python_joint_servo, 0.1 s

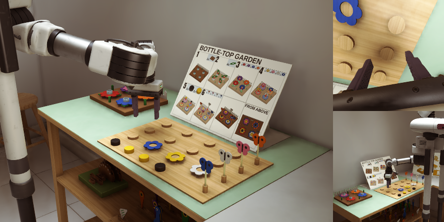R joints 81 81 -103 120 -105 83 22, 623 -139 77, 1 -1 -100, -33 94 -1, 65. Torso joints 683. Base. Camera -360 -993 601, 73 57 -37, 61 -79 0
arm.servo_j([1.418, 1.413, -1.795, 2.101, -1.839, 1.455, 0.380])
arm.gripper.move(0.065)
torso.move(0.683)
base.move(0.000, 0.000, 0.000)

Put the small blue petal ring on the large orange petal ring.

arm.servo_j([1.588, 1.436, -1.818, 2.145, -1.828, 1.442, 0.246])
